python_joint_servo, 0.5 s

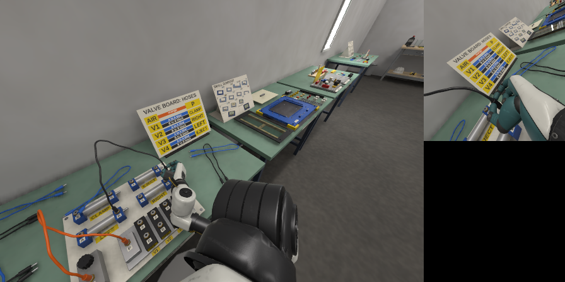R joints -22 11 120 -52 -51 144, 399 -367 137, 94 -3 -35, -3 -100 0, 2, tips 18 34 106, 19 57 107, 7 45 63, -10 43 55, -22 42 51. Torso joints 409. Base. Head -64 40. Camera 31 -86 660, 32 -68 -66, -90 -43 0
arm.servo_j([-0.387, 0.198, 2.099, -0.916, -0.898, 2.511])
arm.gripper.move(0.002)
arm.move_thumb(0.018, 0.034, 0.106)
arm.move_index(0.019, 0.057, 0.107)
arm.move_middle(0.007, 0.045, 0.063)
arm.move_ring(-0.010, 0.043, 0.055)
arm.move_little(-0.022, 0.042, 0.051)
torso.move(0.409)
base.move(0.000, 0.000, 0.000)
head.move(-1.125, 0.706)

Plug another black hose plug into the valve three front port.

arm.servo_j([-0.388, 0.210, 2.096, -0.911, -0.900, 2.521])
arm.gripper.move(0.000)
arm.move_thumb(0.019, 0.042, 0.102)
arm.move_index(0.020, 0.048, 0.102)
arm.move_middle(0.007, 0.045, 0.062)
arm.move_ring(-0.011, 0.043, 0.056)
arm.move_little(-0.022, 0.042, 0.050)
base.move(-0.006, 0.114, -0.158)
